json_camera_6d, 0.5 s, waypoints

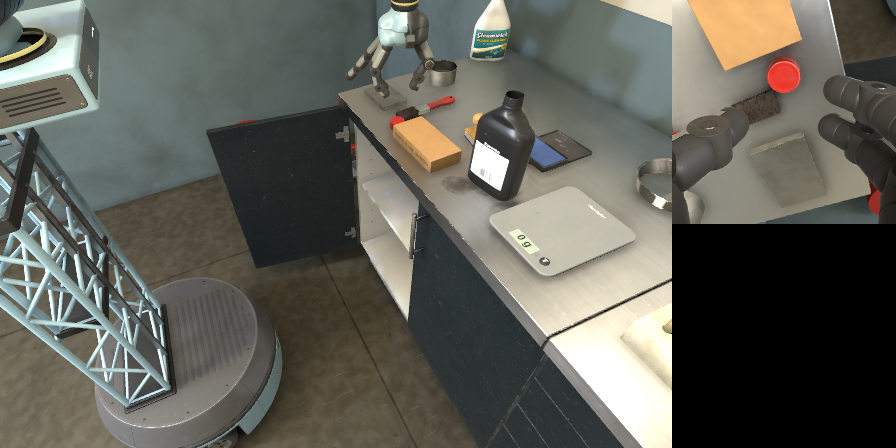R 158 -354 1013, 5 69 72, -100 3 3, 51, tips 0 -38 176, 30 36 178, 0 36 178, -30 122 160. Camera 1505, -8 -69 -72
{"arm": {"position": [0.158, -0.354, 1.013], "rotation": [-0.001, 0.721, -0.692, -0.999, 0.032, 0.035], "gripper": 0.051, "thumb": [0.000, -0.038, 0.176], "index": [0.030, 0.036, 0.178], "middle": [0.000, 0.036, 0.178], "ring": [-0.030, 0.122, 0.160]}}

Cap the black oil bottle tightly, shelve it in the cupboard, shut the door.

{"arm": {"position": [0.161, -0.285, 1.085], "rotation": [-0.003, 0.723, -0.690, -0.999, 0.034, 0.040], "gripper": 0.052, "thumb": [0.000, -0.040, 0.176], "index": [0.030, 0.036, 0.178], "middle": [0.000, 0.036, 0.178], "ring": [-0.030, 0.125, 0.156]}}
